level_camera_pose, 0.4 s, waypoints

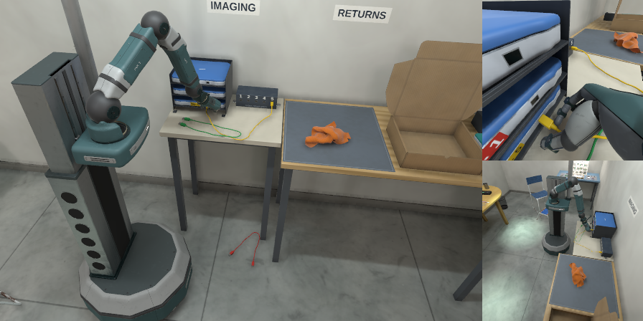R -138 900 1490, -26 78 57, 96 29 5, 19, tips 20 6 125, 20 39 115, 6 40 64. Base. Camera 1740, 1 64 77, 100 -2 0
R465725623474578557596529505019t500500500i500500500m500500500 B500500500

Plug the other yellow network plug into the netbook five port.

R466725623475578557596528504027i498517508m500501500
